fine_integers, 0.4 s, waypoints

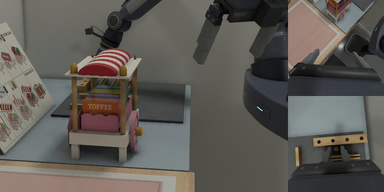R 608 -520 50, 40 -7 -91, -17 -99 0, 30. L 356 403 315, 22 -41 -89, -88 -47 0, 110. Base. Camera 546 1111 444, -7 -96 -28, -100 7 2
60840,-51980,4962,30222,-2601,6487,2976,35642,40324,31485,24295,-14551,5989,11000,0,0,0

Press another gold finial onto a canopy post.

60806,-52022,2762,30208,-2602,6513,2976,35623,40335,31484,24293,-14550,5988,11000,9,5,0
